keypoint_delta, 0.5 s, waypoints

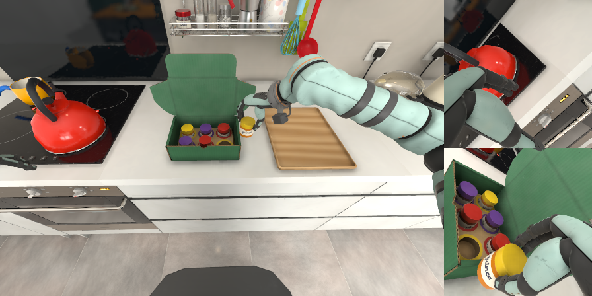R 78 317 377, -9 99 8, -72 -12 68, 36, tips 12 14 105, 18 63 106, 4 62 106. L -456 329 175, 0 100 0, 3 0 -100, 81, tips 13 10 103, 18 -89 104, 3 -89 105. Base. Head -2 42. Camera 1366, 0 75 66, 100 0 0

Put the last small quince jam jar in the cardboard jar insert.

R434502507487498510510501491t501518497i499489498m500494498 L499500500501501500501500500 B500500500
